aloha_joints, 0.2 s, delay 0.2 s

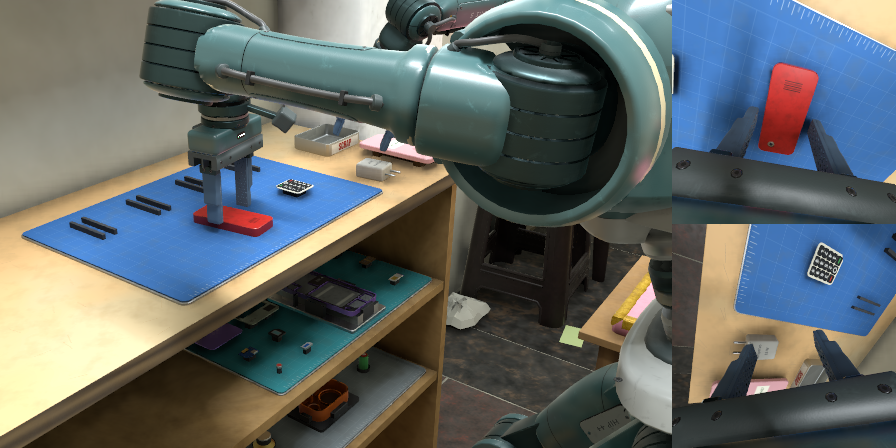R joints 89 49 -90 119 -113 82 -50, 470 -174 87, 39 -1 -92, 78 53 33, 67. L joints 96 15 -108 73 100 -76 63, 535 62 32, 0 0 -100, -13 99 0, 59. Torso joints 310. Base. Camera -154 793 458, 52 -75 -41, -82 -57 1
[1.669, 0.264, -1.881, 1.273, 1.747, -1.331, 1.106, 0.53, 1.556, 0.853, -1.576, 2.084, -1.971, 1.437, -0.875, 0.61, 0.310, 0.000, 0.000, 0.000]

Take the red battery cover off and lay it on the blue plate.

[1.657, 0.264, -1.883, 1.271, 1.740, -1.324, 1.106, 0.17, 1.557, 0.852, -1.576, 2.084, -1.971, 1.437, -0.875, 0.61, 0.310, 0.000, 0.000, 0.000]
